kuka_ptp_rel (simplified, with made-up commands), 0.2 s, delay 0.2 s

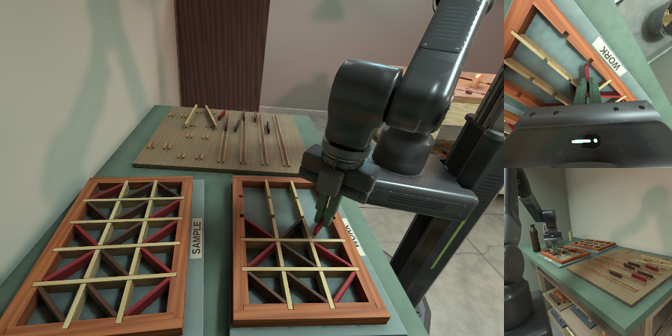R joints -67 37 90 0 53 1, 308 415 53, 0 0 -100, -92 40 0, 5. Torso joints 438. Camera 388 796 368, 13 -84 -53, -98 -20 8

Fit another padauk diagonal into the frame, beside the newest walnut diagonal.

PTP_REL {A1 -0.18, A2 0.69, A3 -0.35, A4 -0.01, A5 -0.24, A6 1.69}
GRIP(0.0)
